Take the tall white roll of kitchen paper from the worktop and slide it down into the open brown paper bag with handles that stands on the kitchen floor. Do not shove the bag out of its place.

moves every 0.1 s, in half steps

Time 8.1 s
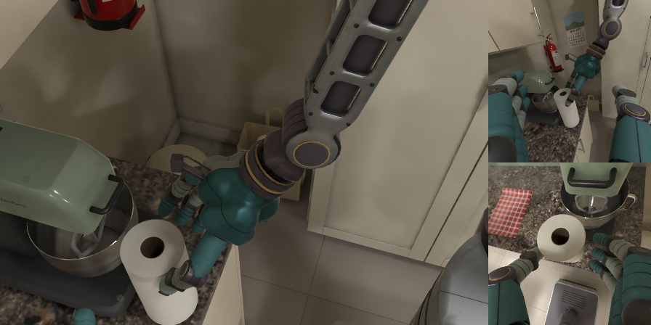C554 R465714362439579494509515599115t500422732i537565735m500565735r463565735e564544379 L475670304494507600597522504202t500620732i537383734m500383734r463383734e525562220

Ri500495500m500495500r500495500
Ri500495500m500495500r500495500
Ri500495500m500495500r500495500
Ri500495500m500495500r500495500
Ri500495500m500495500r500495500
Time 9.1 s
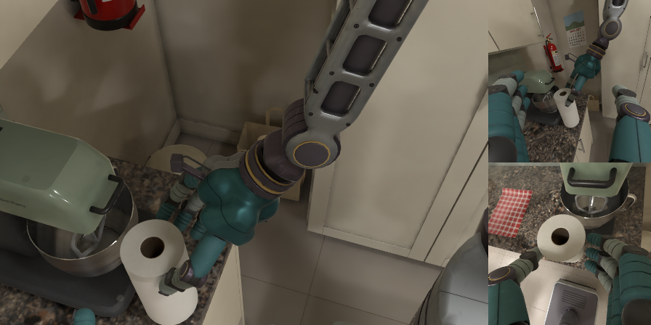C554 R465714362439579494509515599101t500422732i537551735m500551735r463551735e564544379 L475670304494507600597522504202t500620732i537383734m500383734r463383734e525562220

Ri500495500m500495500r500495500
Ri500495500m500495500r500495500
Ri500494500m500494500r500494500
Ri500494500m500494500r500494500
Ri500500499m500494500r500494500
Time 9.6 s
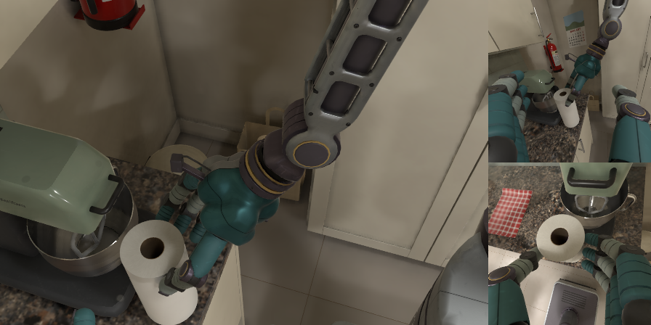C554 R465714362439579494509515599093t500421732i537544735m500543735r463543735e564544379 L475670304494507600597522504202t500620732i537383734m500383734r463383734e525562220

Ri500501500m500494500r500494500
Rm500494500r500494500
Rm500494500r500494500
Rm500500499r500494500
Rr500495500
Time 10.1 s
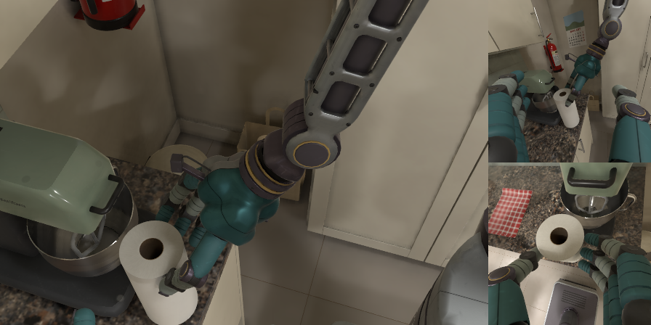C554 R465714362439579494509514599089t500421732i537546735m500538735r463534735e564544379 L475670304494507600597522504202t500620732i537383734m500383734r463383734e525562220

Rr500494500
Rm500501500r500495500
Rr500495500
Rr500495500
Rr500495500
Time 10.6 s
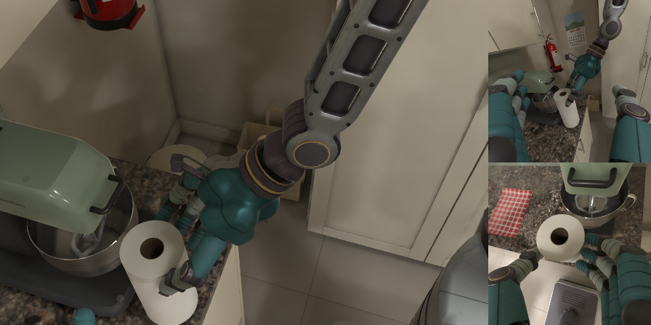C554 R465714362439579494509514599090t500421732i537546735m500539734r463526735e564544379 L475670304494507600597522504202t500620732i537383734m500383734r463383734e525562220

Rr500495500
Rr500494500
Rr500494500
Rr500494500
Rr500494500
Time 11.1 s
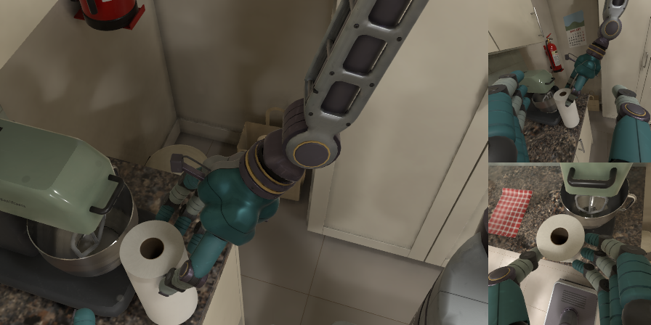C554 R465714362439579494509514599090t500421732i537546735m500539734r463518735e564544379 L475670304494507600597522504202t500620732i537383734m500383734r463383734e525562220

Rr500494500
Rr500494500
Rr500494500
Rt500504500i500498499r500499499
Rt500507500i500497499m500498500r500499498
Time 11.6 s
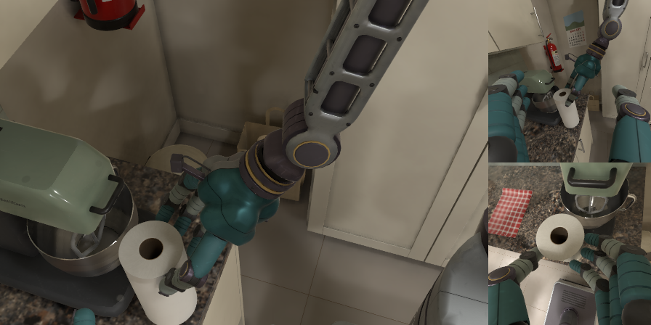C554 R465714362439579494509514599089t500422732i537545734m500539734r463511735e564544379 L475670304494507600597522504202t500620732i537383734m500383734r463383734e525562220

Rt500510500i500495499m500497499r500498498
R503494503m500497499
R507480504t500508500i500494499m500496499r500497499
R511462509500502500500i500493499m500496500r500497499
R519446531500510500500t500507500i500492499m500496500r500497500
